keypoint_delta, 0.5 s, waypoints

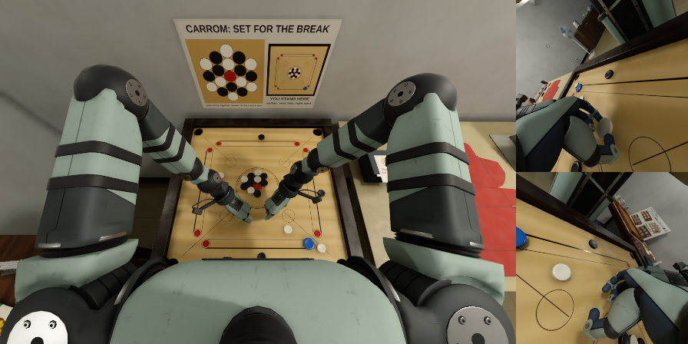R 62 657 182, 0 100 0, -78 0 -62, 20, tips 14 17 90, 14 62 92, 6 37 62, -8 34 55. L -63 658 165, 0 100 0, -87 0 50, 14, tips 14 -20 90, 14 -58 91, 6 -36 55, -8 -34 49. Base. Head 0 62. Camera 682, 0 88 47, 100 0 0

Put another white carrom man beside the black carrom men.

R544514448500500506500500494t499500500i500500500m500500500r500500500 L506506580513500493487500507t500497499i501503499m500499499r500500500 B501500500 E500498
